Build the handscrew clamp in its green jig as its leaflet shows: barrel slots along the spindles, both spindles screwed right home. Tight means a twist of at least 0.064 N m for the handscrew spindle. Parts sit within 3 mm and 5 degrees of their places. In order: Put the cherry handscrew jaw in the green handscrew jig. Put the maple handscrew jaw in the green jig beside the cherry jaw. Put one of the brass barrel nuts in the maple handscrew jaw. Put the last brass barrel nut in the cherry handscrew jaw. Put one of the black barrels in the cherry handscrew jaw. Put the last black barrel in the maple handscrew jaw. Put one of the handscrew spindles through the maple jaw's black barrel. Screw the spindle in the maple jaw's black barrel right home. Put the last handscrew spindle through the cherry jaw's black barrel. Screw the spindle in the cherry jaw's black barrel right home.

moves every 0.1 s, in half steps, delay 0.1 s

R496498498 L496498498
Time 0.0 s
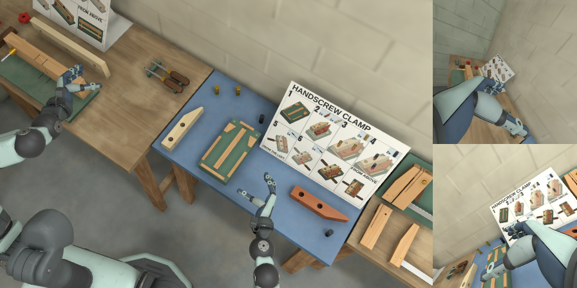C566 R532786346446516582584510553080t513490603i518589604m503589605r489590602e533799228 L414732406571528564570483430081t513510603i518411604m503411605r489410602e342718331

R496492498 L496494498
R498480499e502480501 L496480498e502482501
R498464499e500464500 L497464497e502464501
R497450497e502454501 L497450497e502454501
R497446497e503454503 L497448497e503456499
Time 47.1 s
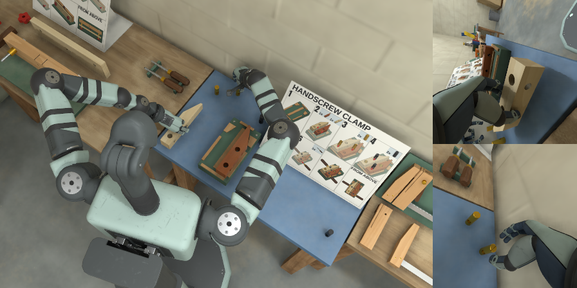C566 R525824458501600500473500596037t513514604i520564605m505564605r492534556e550753371 L468829416525589538416500555035t513485604i520438605m505438605r492465548e382740404

hold
L499498497
hold
L502496496
L516486487501500498500
L535474478500502496500
L555462467499502493500
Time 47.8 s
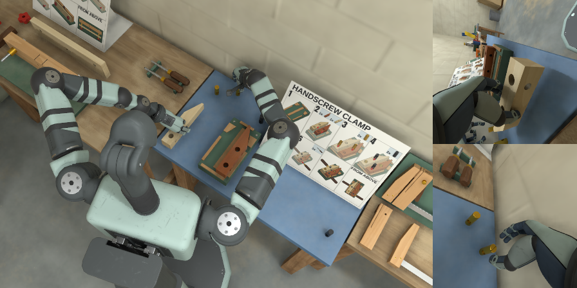C566 R524824458501600500473500596037t513514604i520564605m505564605r492534556e550753371 L471826414526589538417501555035t513485604i520438605m505438605r492464547e384739404

L567456459497502492500
L576454454498502490500e547492511
L582456450498502490500
L583466448498502490500
L585474449496502490500
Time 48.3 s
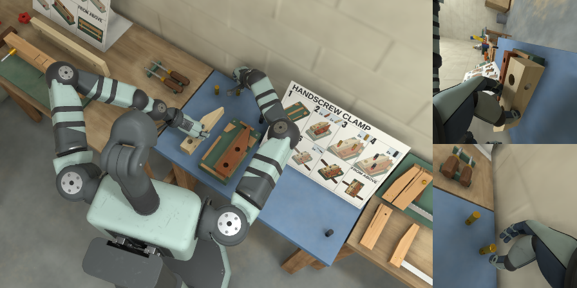C566 R525824458501600500473500596037t513514604i520564605m505564605r492534556e550753371 L492815402534587535418509557035t513485604i520438605m505438605r492464547e398735407

L574494458498502490500
L558512466499502491500
L534528477
L511534489
L500524496
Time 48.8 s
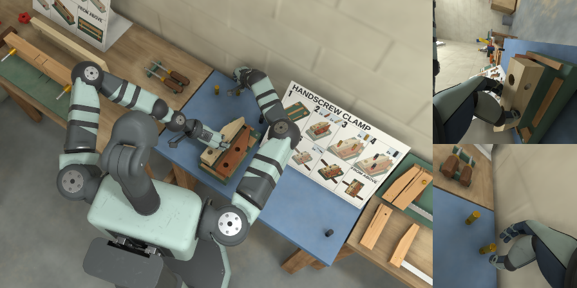C566 R525825458501600500473500596037t513514604i520564605m505564605r492534556e550753371 L505820395539586534419514557035t513485604i520438605m505438605r492464547e411741409

L498508499
hold
hold
Lt500477494m500512496r500499500
hold
hold
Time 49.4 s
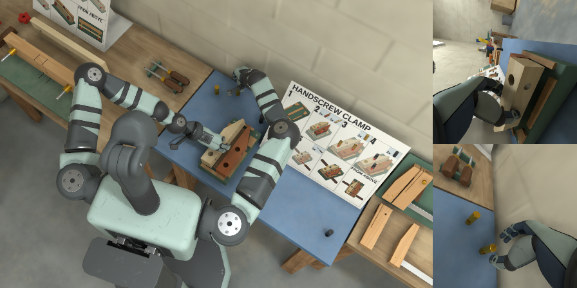C566 R525824458501600500473500596037t513514604i520564605m505564605r492534556e550753371 L505821395540585534419515557034t513485604i520438605m505438605r492464547e412742410

L499504502499498497500
L500512504
L500512504501498498500e500524504
L500508500
L497506497
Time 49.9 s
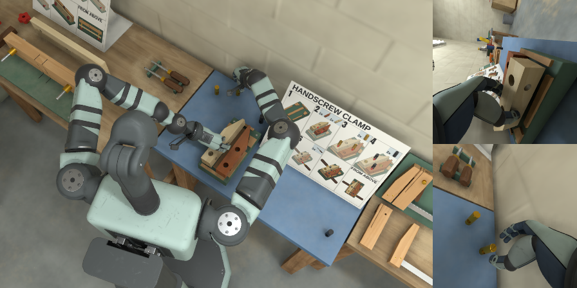C566 R525824458501600500473500596037t513514604i520564605m505564605r492534556e550753371 L506823396540585534419516556034t512485604i520438605m505438605r492464547e411745411

L497504497
L493502495
L492500494
L493500497499500502500
L493502497500500504500
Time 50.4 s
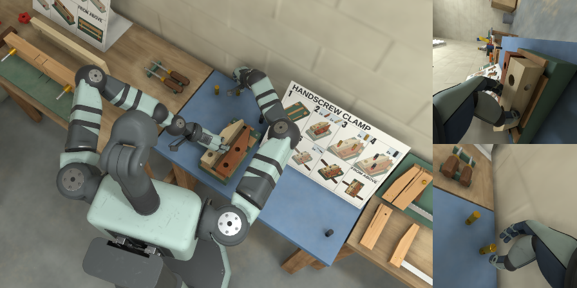C566 R525825458501600500473500596037t513514604i520564605m505564605r492534556e550753371 L505824396540585534419516556034t512485604i520438605m505438605r492464547e411746411

L496502494502500510500
L499504493507502514500
L500506494508502517500
L500506494506500516500
L500502496504500510500
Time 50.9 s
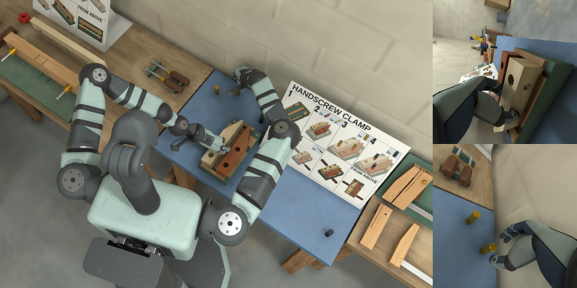C566 R525825458501600500473500596037t513514604i520564605m505564605r492534556e550753371 L505826396532587538418505556034t512485604i520437605m505438605r492464547e417741409

L500502496504500506500t501483496i499509498m500509497
L500502496503502503500t500494499i500503499m500503499
Lt500501500i500499500m500499500
hold
L499502497501500503500i500499500m500498500
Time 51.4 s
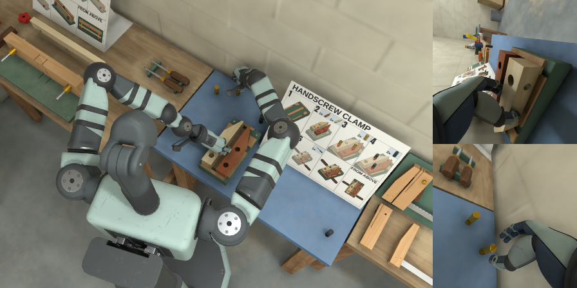C566 R525824458501600500473500596037t513514604i520564605m505564605r492534556e550753371 L506826396529587539418502557038t512487604i520436605m504437605r492464547e419740409

Lt499500500i500499500
Lt500502500i500498500m501496500
L496502498t500504500i500496500m501494500
Li500497500m501493500
Lt500502500m501494500
Lm501494500
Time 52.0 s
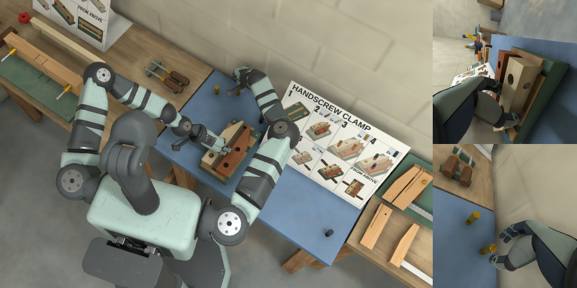C566 R524825458501600500473500596037t513514604i520564605m505564605r492534556e550753371 L505826396528587540417501556045t512490604i520432605m504434605r492464547e419740409

L500500496
hold
Lm501495500
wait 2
R502498496499508502500 L498480490
R501500498499516502500 L493458491
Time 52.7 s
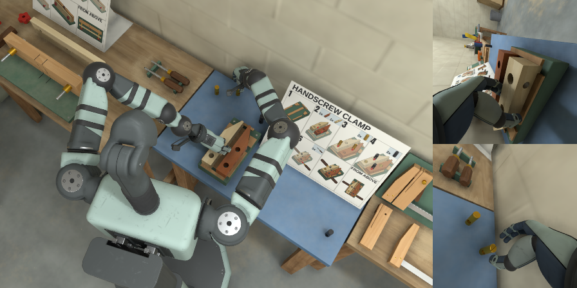C566 R525824458501600500473500596037t513514604i520564605m505564605r492534556e550753371 L505826396528588540417501556046t512491604i520432605m504432605r492464547e418738408

R499500497500522500500 L478448500500494500500m501497501
R497502497500528500500 L457452514496486498500t500499500i500501500m500502500r500502503
R496502498500532500500 L433462530495478496500m500504500r500501504e417484495
R496504500500532500500 L416472545493472495500r500501504e398496494
R497504501500532500500 L409476551492470494500t500499500r500501505
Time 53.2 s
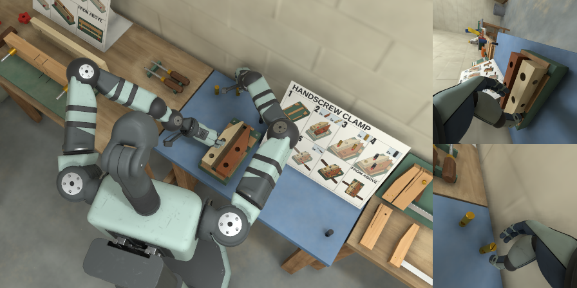C566 R525825458500600500497500600037t513514604i520564605m505564605r492534556e548753372 L494814400525588541411504546046t512490604i520432605m505431605r492465550e401731406

R499504497500534500500e480510511 L406478552492468492500m500501500r500501504
R499502497500534500500 L408478548494468493500r500501504
R501502498500532500500 L408478548494468493500
R501502498500530500500 L409480551495468491500
R502504496500528500500 L406484552495468491500
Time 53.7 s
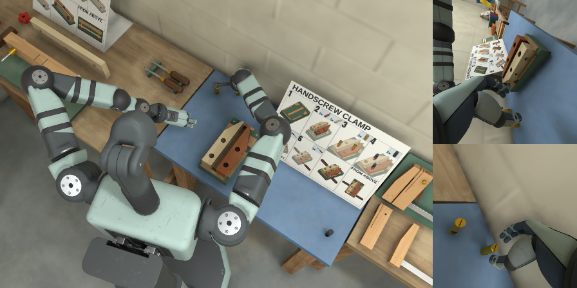C566 R525826459499600500528500596037t513514604i520564605m505564605r492534556e543755375 L469808414519589541402513518044t512489604i520433605m505432605r492466555e371734396

R501502498500520500500 L409486551497468492500
R501500498500512500500 L409488551497468492500e418544442
R502500496500506500500 L409490551497466492500e425554440
L409492551497466492500e435550438
L409494551498468490500e446554438
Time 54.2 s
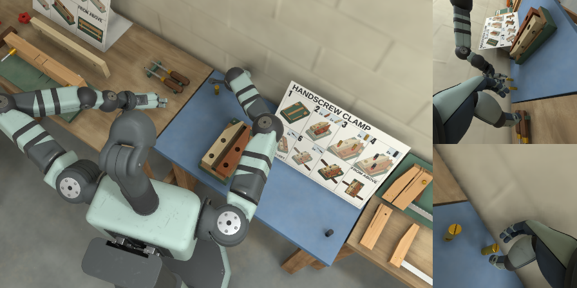C566 R524827459499600500540500591037t513514604i520564605m505564605r492534556e540755377 L443806428514589543403521487044t512489604i520433605m505432605r492466555e349746379

R503498499500500500500 L406496552498466490500
L406498552498466490500
L409500551499466491500
R502498496 L409502551501466492500
Rm500502500 L409502551501466492500
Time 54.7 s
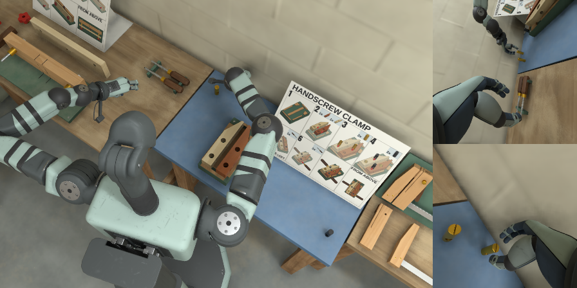C566 R524827459500600500541500591037t513514604i520564605m505564605r492534556e540756377 L418806442509589545414530458044t512489604i520433605m505432605r492466555e340762364

L415502547501468492500
Rm501502500 L427500539501474492500
L447498528500480494500
L464498519502486496500
Rm500501500 L483498508
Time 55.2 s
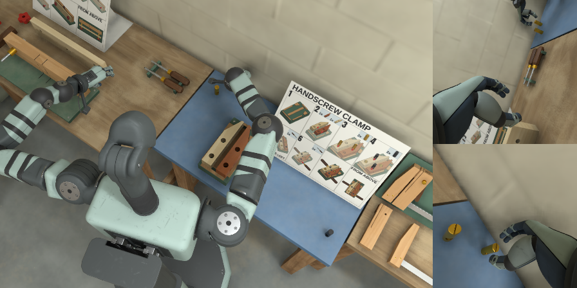C566 R524827458500600500540500591038t513514604i520564605m506565605r492534556e540756377 L399807452504588546429535439044t512489604i520433605m505432605r492466555e339769359

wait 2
L502498496
hold
R501504498t500503500i500496500m500497500
R501512498t500502500i500498500m500499500r500500499
R502520496t500507499i500496499m499497499r500500498 L501498498500498500500
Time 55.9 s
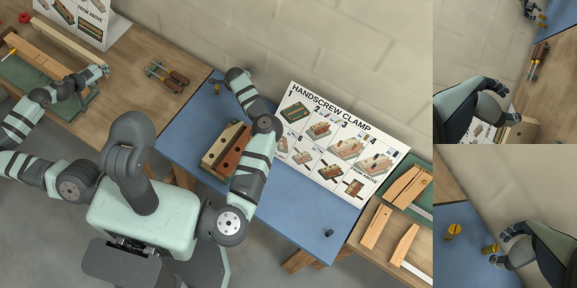C566 R524828459500600500541500591035t513515604i520562605m506564605r492534556e539756377 L397807453504588547430536438044t512489604i520433605m505432605r492466555e339769358

R502520496t500507499i500497499m499496499r500500497
R502514496
Rt500504500i500498500m500497500r500500498
Rt500503500i500498500r500500498 L502498496
Rt500498501i500500501m501499501r500500503
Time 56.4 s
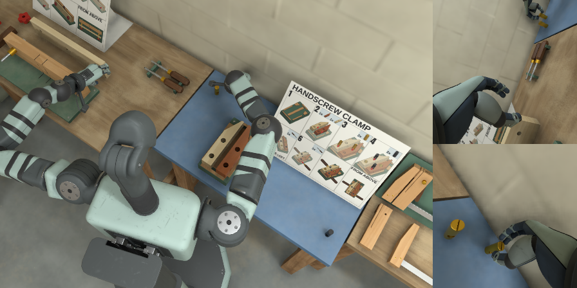C566 R525831459500600500540500591023t513523603i520558605m505559604r492534552e539758377 L397807453503588547430536438044t512489604i520433605m505432605r492466555e339769358

Rt500501501i500497501m500496501r500500503
Rt500502501i500493501m500493501
Ri500495500m500495500
Rt500504500i500494500m500494500
Rt500504500
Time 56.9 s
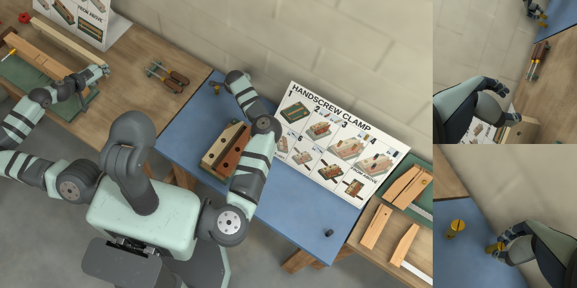C566 R524831459500600500540500591015t513525605i520553606m505553606r492534555e539758377 L397807453503588547430536438044t512489604i520433605m505432605r492466555e339769358

Rt500501500i500498500m500499500
Rt500505499i500497499m500499499r500500499
Rt500507498i499496498m500498498r500500497
Rm500497498
Rt501508498i499495499m500495499
R502496496r500500498
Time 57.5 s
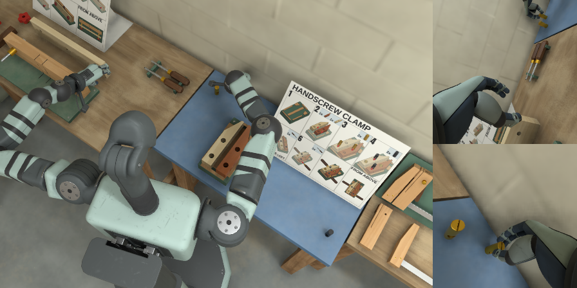C566 R525831459500600500540501591012t513526604i520551605m505551605r492534553e539758377 L397807453503588547430536438044t512489604i520433605m505432605r492466555e339769358

R502482496m500496499r500500498
R502466496r500500498
R500460496
R502464496r500501498e500492500
R502476496e500498500
